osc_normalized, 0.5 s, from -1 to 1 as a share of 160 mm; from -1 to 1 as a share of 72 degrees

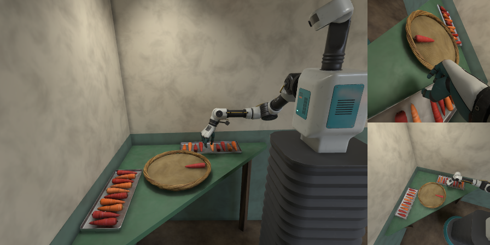R 409 -472 96, -3 -16 -99, 74 66 -13, 19, tips 15 23 124, 15 71 125, 6 43 74, -10 40 66, -22 39 59. Base. Camera 475 784 717, 7 -94 -34, -100 -6 -5

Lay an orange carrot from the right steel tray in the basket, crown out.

[-0.158, -0.746, -0.020, -0.070, -0.107, -0.411, 0.60, 0.000, 0.000, 0.000, 0.000, 0.000, 0.000, 0.000, 0.000, 0.000, 0.000, 0.000, 0.000, 0.000, 0.000, 0.000, 0.000, 0.000, 0.000]
